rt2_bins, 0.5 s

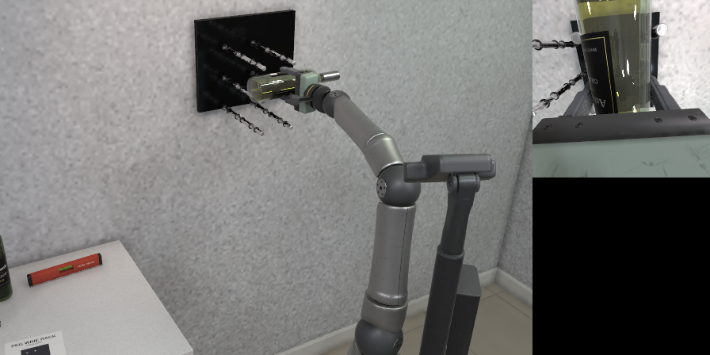R 377 -529 589, 76 -65 0, 0 0 100, 74. Base. Camera 111 1227 1179, 16 -88 -45, -98 -19 2

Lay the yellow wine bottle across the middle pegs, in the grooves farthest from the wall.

0 157 94 127 128 128 127 128 128 128 128
